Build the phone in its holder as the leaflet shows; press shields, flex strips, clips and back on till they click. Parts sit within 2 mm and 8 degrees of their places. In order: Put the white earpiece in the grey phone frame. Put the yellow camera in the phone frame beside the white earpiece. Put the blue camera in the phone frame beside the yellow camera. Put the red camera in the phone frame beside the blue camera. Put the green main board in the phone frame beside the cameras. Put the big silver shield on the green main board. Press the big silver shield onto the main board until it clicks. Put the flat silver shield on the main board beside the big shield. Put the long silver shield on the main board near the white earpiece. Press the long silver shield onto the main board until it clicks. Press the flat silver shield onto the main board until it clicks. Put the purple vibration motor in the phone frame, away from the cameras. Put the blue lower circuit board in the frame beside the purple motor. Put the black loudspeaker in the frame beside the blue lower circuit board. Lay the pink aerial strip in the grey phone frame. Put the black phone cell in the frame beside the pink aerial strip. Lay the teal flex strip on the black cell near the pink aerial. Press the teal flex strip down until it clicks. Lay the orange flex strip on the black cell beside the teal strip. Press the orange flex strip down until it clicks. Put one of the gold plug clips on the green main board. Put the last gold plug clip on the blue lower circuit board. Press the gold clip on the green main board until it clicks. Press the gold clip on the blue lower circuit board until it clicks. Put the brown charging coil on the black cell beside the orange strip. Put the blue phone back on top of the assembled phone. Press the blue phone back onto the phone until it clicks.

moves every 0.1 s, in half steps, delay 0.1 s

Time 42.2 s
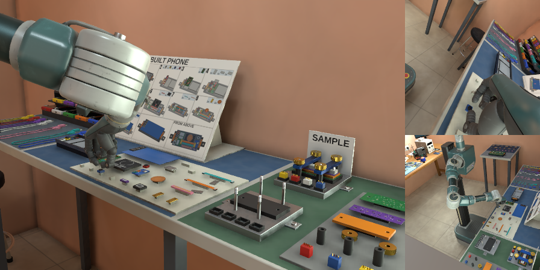C514 R439575472500600499427501568007t517531606i518562608m507543574r490540566l479539559e466509380

R498514501e498508501
R498508499e500502500
R498504499
hold
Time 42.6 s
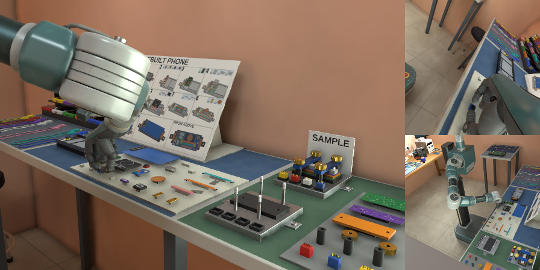C514 R438578472500600499427501568007t517531606i518562608m507543574r490540566l479539559e465510380

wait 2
Rt500505500i501495500
hold
Ri501495500
Rt500499500i500497500
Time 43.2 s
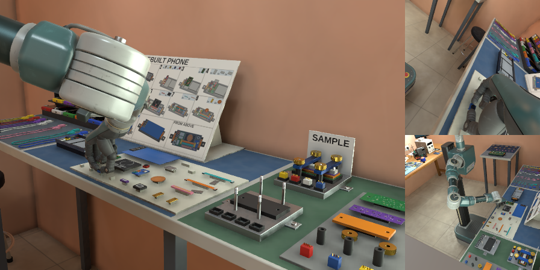C514 R439578472500600499427501568002t517534606i518559608m507544574r490540566l479539559e465511380

Rt500500499i500497498m500500499
Rt501502498i501496497m500500497r500500497l501501498
R498496499
R498492499t501505498i501496499m500500497r500500497l501500497
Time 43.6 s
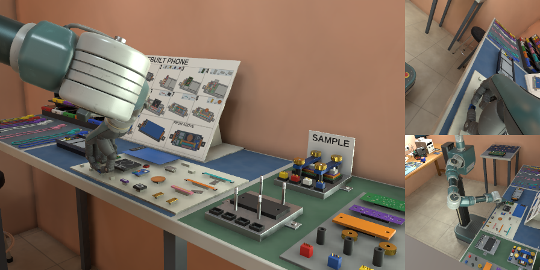C514 R439578472500600499427501568002t517533607i519557608m507544573r490540565l479539559e465511380

R498486499m500500497r500500497l500500498
R496480501m500500497l500500498
R496476501i500496498m500500497r500500497l500500498
R498476499
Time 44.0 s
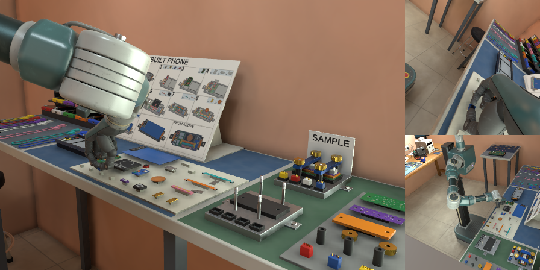C514 R439576472500600499427501568002t518534607i519557609m507544569r491540561l479539556e466510380

R498480499m500500497r500501498l500501498
hold
hold
Rm500501498r499501499l500501499
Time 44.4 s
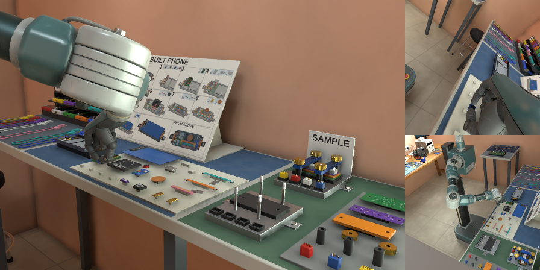C514 R439572472500600499427501568002t518533607i518557608m507544566r491541559l479540554e466508379

hold
R490492514501500502500
R476478539503500505500
R459474567505500506500
R445478592507498506500
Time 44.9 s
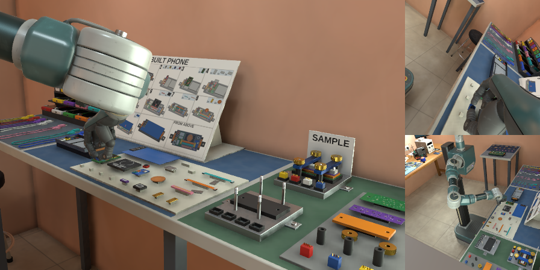C514 R437570475498600500427499568003t518533607i518557608m507545564r490541558l478541553e466509382

R437486606508498509500e492522598
R433490612508500509500e486518602
R434494610508500509500e478520600
R434498608510500509500e468524599
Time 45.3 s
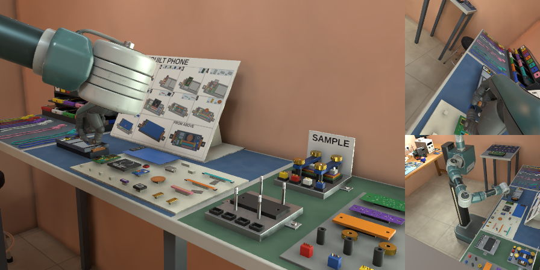C514 R424567497492600504427491568003t518533607i518557608m507545564r490541558l478541553e465513402

R436500608509500511500e460526599
R434504610507500511500e452524598
R437508604508500509500e445524594
R444510596508500507500e442522583
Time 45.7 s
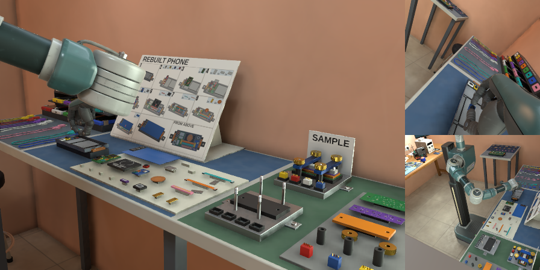C514 R411567521484598509428482567003t518533607i518557608m507545564r490541558l478541553e457518424

R454518578508500507500e445520567
R464528556507500506500
R480526532
R490512512
